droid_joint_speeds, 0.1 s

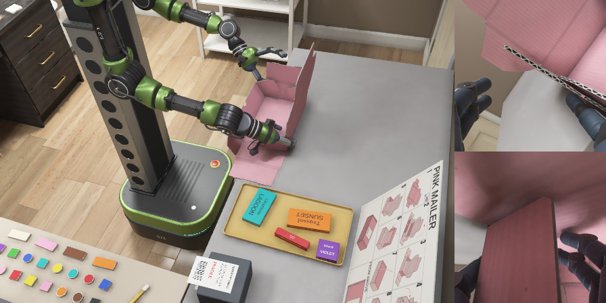R joints 0 -5 86 27 -24 -153, 562 -110 26, 37 64 -67, -88 47 -3, 59, tips 0 -37 145, 12 43 144, -12 34 146. L joints -3 -28 106 44 -40 -19, 467 130 100, 97 -22 -8, -18 -49 -85, 91, tips 0 53 147, 12 -55 148, -12 -55 148. Torso joints 694. Base. Camera 818 -1085 1096, -29 60 -75, 93 35 -9

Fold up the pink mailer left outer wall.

[0.00, 0.00, 0.00, 0.00, 0.00, 0.00, 0.65, 0.000, 0.000, 0.000, 0.000, 0.000, 0.000, 0.000, 0.000, 0.000, -0.09, 0.01, -0.03, -0.28, 0.06, -0.07, 0.32, 0.000, -0.015, 0.001, 0.000, 0.017, 0.000, 0.000, 0.011, 0.000, 0.000, 0.000, 0.000, 0.00]
